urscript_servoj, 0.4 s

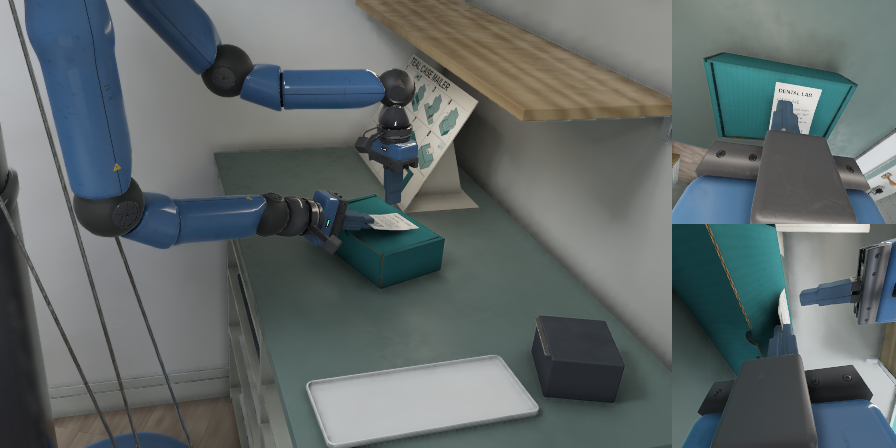R joints -31 -2 78 -78 -12 -9, 562 15 97, 91 30 -28, 26 9 96, 0. L joints -14 36 58 3 -90 33, 634 64 121, 4 -6 -100, 32 -95 7, 0. Torso joints 832. Base. Camera 160 -1195 735, 24 86 -45, 97 -25 5
servoj([-0.5354, -0.0379, 1.3662, -1.3641, -0.2163, -0.1510]) # right
rq_move(254) # right
servoj([-0.2493, 0.6221, 1.0079, 0.0457, -1.5712, 0.5758]) # left
rq_move(255) # left
set_torso([0.832])
set_base([0.000, 0.000, 0.0000])

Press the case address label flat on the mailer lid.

servoj([-0.5406, -0.0369, 1.3364, -1.4950, -0.2171, -0.0146]) # right
rq_move(255) # right
servoj([-0.2946, 0.7888, 0.5946, -0.0092, -1.3639, 0.6220]) # left
set_base([0.000, 0.000, 0.0001])
